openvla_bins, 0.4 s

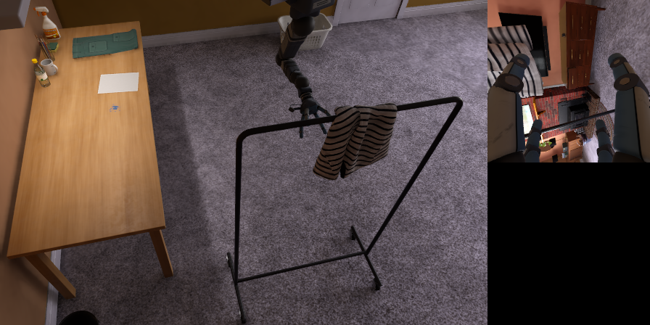R 345 -164 1769, 22 91 -35, 62 14 77, 150, tips 0 -86 147, 86 0 147, 0 86 147, -86 0 147. Base. Camera 1649, 2 -63 -77

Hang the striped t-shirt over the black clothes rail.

done
